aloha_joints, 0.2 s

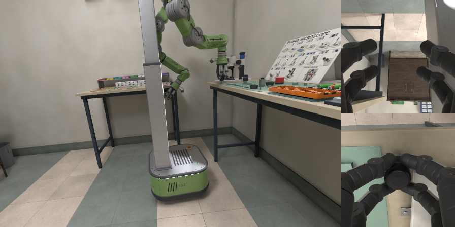R joints -32 -14 42 66 141 116 87, 401 2 870, 0 0 -100, 7 100 0, 4, tips 20 -10 145, 18 10 146, -18 9 145, -18 -9 145. L joints -9 -41 18 76 143 116 -127, -12 205 732, -67 8 -74, -11 -99 0, 50, tips 18 33 147, 18 -33 147, -18 -33 147, -18 33 147. Torso joints 841. Base. Camera -150 -1167 943, 11 96 -26, 99 -14 -8
[-0.158, -0.722, 0.319, 1.321, 2.493, 2.032, -2.208, 0.39, 0.018, 0.033, 0.147, 0.018, -0.033, 0.147, -0.018, -0.033, 0.147, -0.018, 0.033, 0.147, -0.558, -0.243, 0.737, 1.156, 2.461, 2.030, 1.519, 0.03, 0.020, -0.010, 0.145, 0.018, 0.010, 0.146, -0.018, 0.009, 0.145, -0.018, -0.009, 0.145, 0.841, 0.000, 0.000, 0.000]

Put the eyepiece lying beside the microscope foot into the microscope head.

[-0.158, -0.722, 0.318, 1.321, 2.493, 2.032, -2.208, 0.40, 0.018, 0.033, 0.147, 0.018, -0.033, 0.147, -0.018, -0.033, 0.147, -0.018, 0.033, 0.147, -0.559, -0.258, 0.767, 1.170, 2.437, 2.072, 1.496, 0.00, 0.018, 0.000, 0.140, 0.018, -0.006, 0.138, -0.018, -0.004, 0.139, -0.018, 0.006, 0.138, 0.841, 0.000, 0.000, 0.000]
